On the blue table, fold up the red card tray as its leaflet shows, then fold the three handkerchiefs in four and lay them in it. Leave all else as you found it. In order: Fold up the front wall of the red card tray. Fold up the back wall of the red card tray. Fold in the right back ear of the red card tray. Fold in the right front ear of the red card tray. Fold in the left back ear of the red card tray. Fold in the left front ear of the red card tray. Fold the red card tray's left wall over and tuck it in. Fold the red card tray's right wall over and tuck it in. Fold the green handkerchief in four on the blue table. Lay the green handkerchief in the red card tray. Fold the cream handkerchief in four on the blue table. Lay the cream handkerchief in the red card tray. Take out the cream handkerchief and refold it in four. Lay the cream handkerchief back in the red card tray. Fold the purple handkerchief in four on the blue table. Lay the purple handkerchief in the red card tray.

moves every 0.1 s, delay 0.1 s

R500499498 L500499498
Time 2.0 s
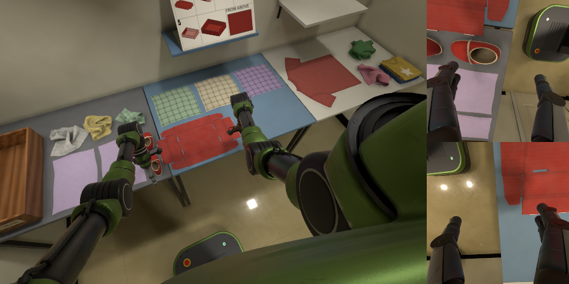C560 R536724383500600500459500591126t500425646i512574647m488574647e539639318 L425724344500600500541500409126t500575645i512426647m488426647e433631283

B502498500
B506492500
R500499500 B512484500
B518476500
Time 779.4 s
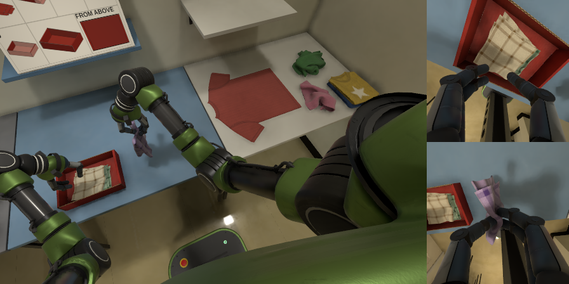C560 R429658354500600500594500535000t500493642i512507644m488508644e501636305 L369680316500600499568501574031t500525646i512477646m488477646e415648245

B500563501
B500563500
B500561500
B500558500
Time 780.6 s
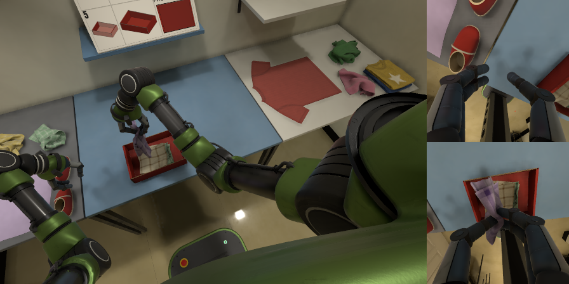C560 R430658355501600501594499535000t500493642i512507644m488508644e505636307 L370681316500600499568500574031t500525646i512477646m488477646e420648247

hold
hold
hold
hold
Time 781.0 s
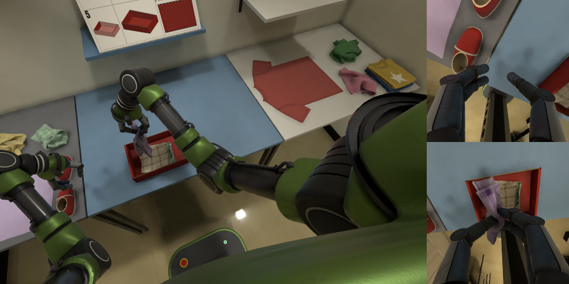C560 R430658355500600500594500535000t500493642i512507644m488508644e504636306 L370680316500600499568501574031t500525646i512477646m488477646e419648246

hold
hold
hold
hold
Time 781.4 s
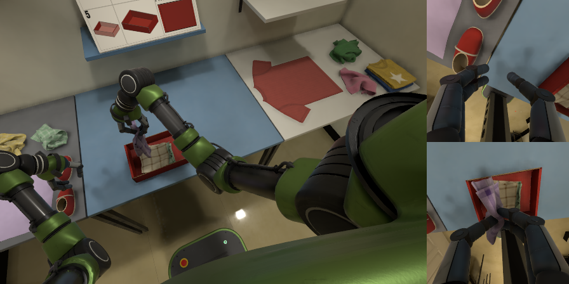C560 R430658355500600500594500535000t500493642i512507644m488508644e505636306 L369680316500600499568500574031t500525646i512477646m488477646e419648247

hold
hold
hold
hold
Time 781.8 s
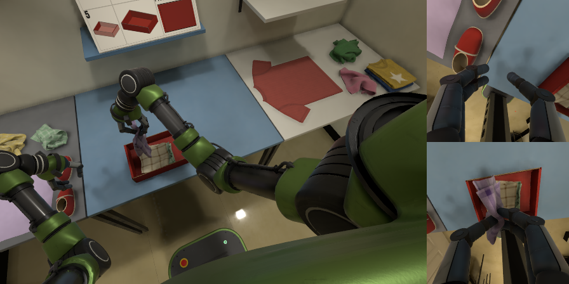C560 R429658355500600500594500535000t500493642i512507644m488508644e504636306 L369680316500600499568500574031t500525646i512477646m488477646e419648247

hold
hold
hold
hold
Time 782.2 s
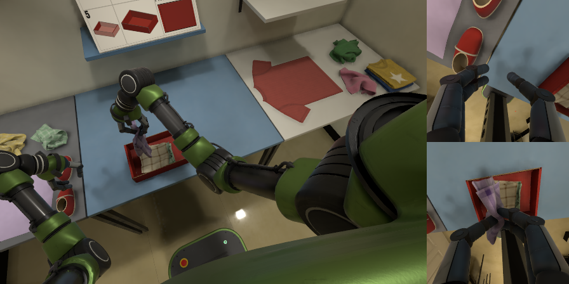C560 R429658355500600500594500535000t500493642i512507644m488508644e504636306 L369680316500600499568500574031t500525646i512477646m488477646e419648247

hold
R499499498
R495499496
R491499493
